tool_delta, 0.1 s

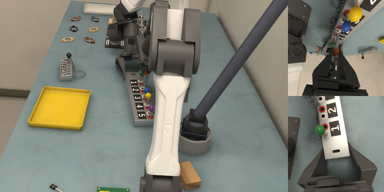R 28 631 1074, 10 82 -57, -99 1 -16, 60. L 61 552 978, -18 76 63, -96 1 -28, 16. Camera 649, 6 55 83, 99 -10 0

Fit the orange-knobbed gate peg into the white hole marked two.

R500500500500500500495 L494499503500499500490
